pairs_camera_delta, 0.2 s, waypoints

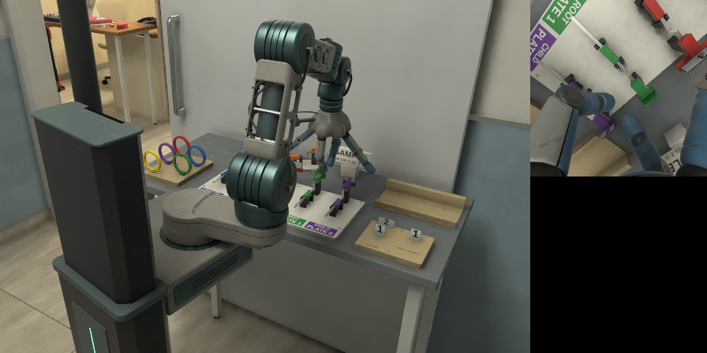R 168 -34 1311, 0 88 48, 51 -41 75, 20, tips 0 -19 157, 124 0 138, 0 19 157, -124 0 138. Base. Camera 682, 1 -89 -45

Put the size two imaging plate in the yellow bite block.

position x=+36 y=+27 z=-29 rotation rx=-0.7 ry=+0.1 rz=-0.1 grip=-1 thumb thumb_x=+0 thumb_y=-1 thumb_z=+0 index index_x=+0 index_y=+0 index_z=+0 middle middle_x=+0 middle_y=+0 middle_z=+0 ring ring_x=+0 ring_y=+0 ring_z=+0 | base forward=+0 left=+0 turn_left=+0.0
